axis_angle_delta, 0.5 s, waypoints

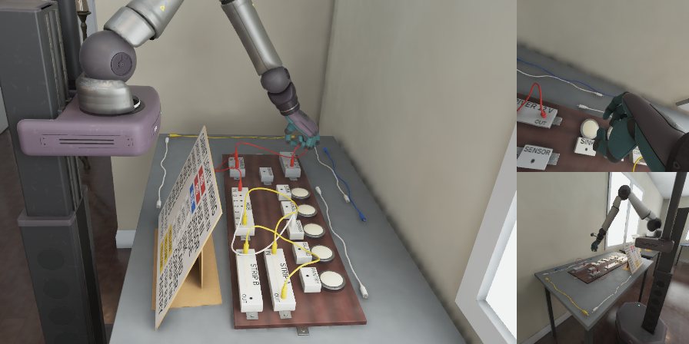R 546 216 965, -10 16 -98, 97 -22 -14, 8, tips 18 30 107, 18 64 108, 6 43 74, -10 40 66, -22 39 60. Base. Camera 265 -984 1510, 12 88 -46, 99 -10 6

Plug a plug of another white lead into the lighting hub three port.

position: 7.3 1.7 -13.2; rotation: 0.92 -0.17 -0.35 25.8; gripper: 0.9; thumb: 0.0 0.0 0.0; index: -0.1 0.0 0.0; middle: 0.0 0.0 0.0; ring: 0.0 0.0 0.0; little: 0.0 0.0 0.0
